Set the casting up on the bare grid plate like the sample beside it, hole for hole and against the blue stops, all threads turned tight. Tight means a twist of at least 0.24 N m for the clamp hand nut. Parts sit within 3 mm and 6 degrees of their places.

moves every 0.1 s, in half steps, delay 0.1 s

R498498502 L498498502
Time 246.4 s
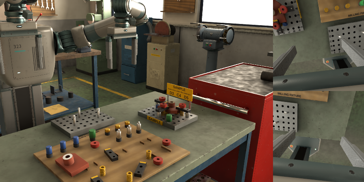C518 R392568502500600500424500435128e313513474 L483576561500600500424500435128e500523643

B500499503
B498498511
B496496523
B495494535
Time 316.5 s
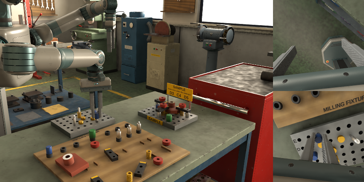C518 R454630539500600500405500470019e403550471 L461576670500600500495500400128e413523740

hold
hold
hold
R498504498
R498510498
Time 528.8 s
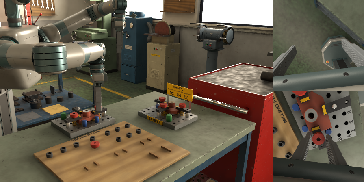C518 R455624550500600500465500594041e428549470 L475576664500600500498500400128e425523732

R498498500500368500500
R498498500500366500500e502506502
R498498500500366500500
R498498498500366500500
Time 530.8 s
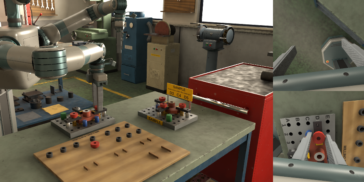C518 R455624550500600500549500413031e428552469 L475576664500600500498500400128e425523732

hold
hold
R498498500500500500490
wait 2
R498498500500544500500
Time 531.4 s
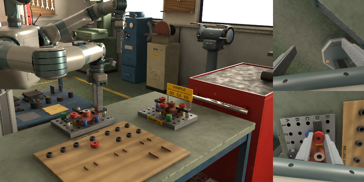C518 R455624550500600500549500413031e428552469 L475576664500600500498500400128e425523732

R498498500500586500500
R498498500500618500500e502494504
R498498500500626500500
R498498498500628500500
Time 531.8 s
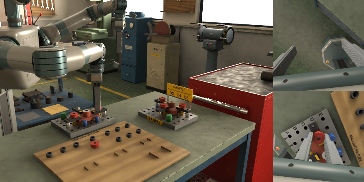C518 R455624550500600500502500400031e428552469 L475576664500600500498500400128e425523732

R498498498500628500500
R498498498500628500500e502498504
R498498498500630500500
R498498498500630500500
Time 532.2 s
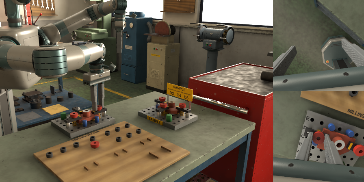C518 R455624550500600500432500427031e428551469 L475576665500600500498500400128e425523732

R498498498500628500500e502494504
R498498498500628500500
R498498498500628500500
R496498496500630500500e500494502
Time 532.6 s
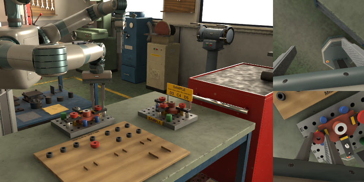C518 R455624550500600500400500495031e428550470 L475576665500600500498500400128e425523733

R496498496500628500500
R496498496500628500500
R496498498500628500500
R496498498500630500500e502494504
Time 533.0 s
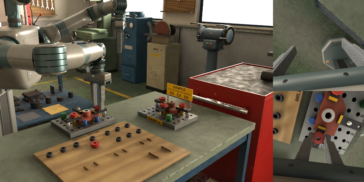C518 R455624550500600500425500566031e428549469 L475576665500600500498500400128e425523733

R496498498500630500500
R496498498500630502500
R494498498500628502500
R494498498500628502500e500494500
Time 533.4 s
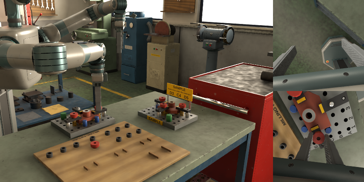C518 R455624550500600500493500600031e428549470 L475576664500600500498500400128e425523732

R494498498500630500500
R496498498500630500500
R496498500500624500500
R496498500500588502500e502498502
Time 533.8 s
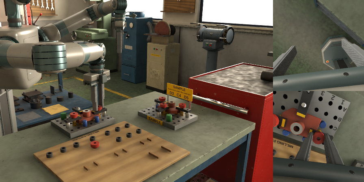C518 R455624550500600500563500577031e428548469 L475576664500600500498500400128e425523732

R496498500500550502500
R498498498500520500490
hold
hold
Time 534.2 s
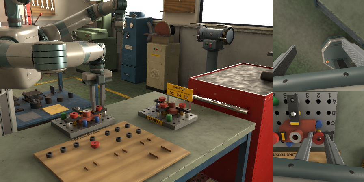C518 R455624550500600500583500556033e428547470 L475576665500600500498500400128e425523732

R498498498500502500500
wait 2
R498498498500500500510
R498498498500500500509
hold
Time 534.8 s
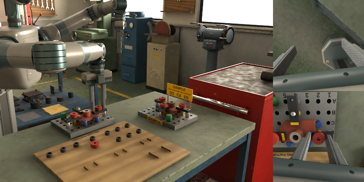C518 R455624550500600500583500555042e428547470 L475576665500600500498500400128e425523732

hold
R498496500
R498482498500498500500
R498464494500492500500
R499456482500478500500
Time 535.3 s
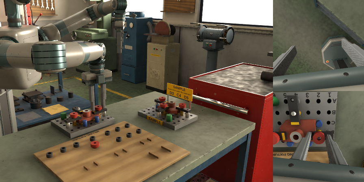C518 R455624550500600500583500555041e428547469 L475576664500600500498500400128e425523732

R499460468500464500500
R500470456500456500500
R502476450500452500500
R502484446500452500500e465498469
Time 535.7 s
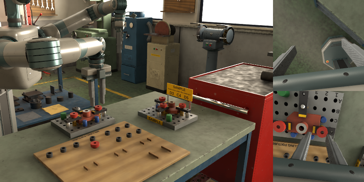C518 R455617545500600500572500569041e424545466 L475576665500600500498500400128e425523732

R502488446500452500500
R502490444500452500500
R502492444498452498503
R502494444498452498500
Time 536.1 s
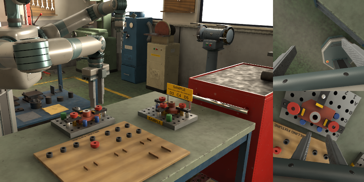C518 R456615536499600501549500587041e417545460 L475576664500600500498500400128e425523732

R502496444498452500500
R502496444500452500500
R502496444500452500500
R502496444500452500500
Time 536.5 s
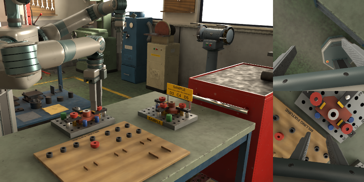C518 R456614526500600500522500598044e410547454 L475576664500600500498500400128e425523732

R502498444500452500500
R502498444500452500500e465502479
R502500444500452498500e465502481
R502500444500452498500e465504481
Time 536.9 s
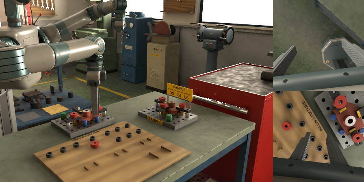C518 R457614516499600500493500600044e403549450 L475576664500600500498500400128e425523732

R502500446500452500500e471514483
R504500444498452500500e473510485
R502502444498452500500
R502504446498452500500
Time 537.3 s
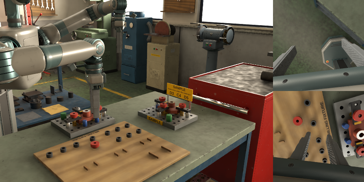C518 R458614506500600500465499594044e397550446 L475576664500600500498500400128e425523732

R502506446500452500500
R502508446500452500500
R502510446500452498500
R502514448500452498500
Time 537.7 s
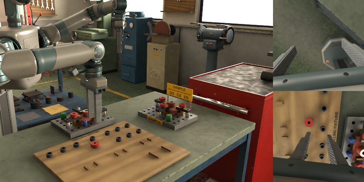C518 R458616496499600500439499579044e391552444 L475576664500600500498500400128e426523732

R502522454500454498500
R500530464500460500500
R499536478498468500500
R500526490498480500500
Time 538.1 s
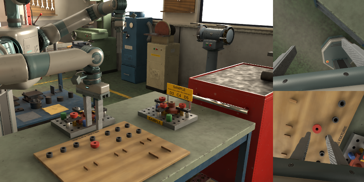C518 R459619488500600500420500560044e387554442 L475576664500600500498500400128e425523732

hold
hold
hold
hold
hold
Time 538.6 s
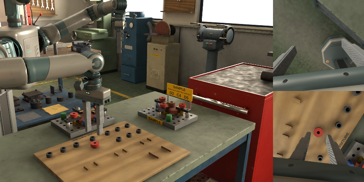C518 R459623487500600500415500552044e387556442 L475576664500600500498500400128e426523732

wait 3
R498510502500490500500
R498522502500478500500
R498536502500472500500
R498542502500474500500
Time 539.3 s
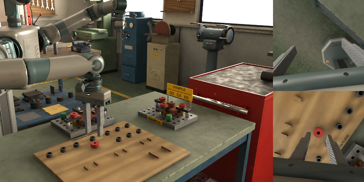C518 R459625487500600500411500546044e387556442 L475576664500600500498500400128e426523732

R498546502500484500500e506510502
R498548500e506508502
R498542500
R498532502
